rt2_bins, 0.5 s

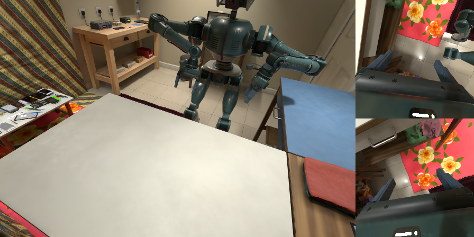R 450 -132 800, 41 -7 -91, -17 -98 0, 108. L 443 210 842, 17 -31 -94, -98 -6 -17, 108. Base. Camera 1294 137 1275, -74 -26 -62, -38 92 7

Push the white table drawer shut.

1 128 128 128 128 128 128 4 128 128 128 128 128 128 5 128 128 128
